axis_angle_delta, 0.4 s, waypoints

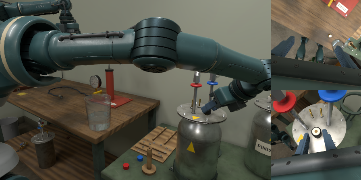R 297 -670 997, 53 50 -69, 69 -73 0, 35. L 484 27 1175, 0 0 -100, 0 -100 0, 110. Base. Camera -317 -609 1231, 91 31 -29, 32 -95 0

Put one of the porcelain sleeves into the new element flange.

right position: -2.6 -1.5 3.4; rotation: -0.04 0.06 -1.00 6.9
left position: 0.0 0.0 0.0
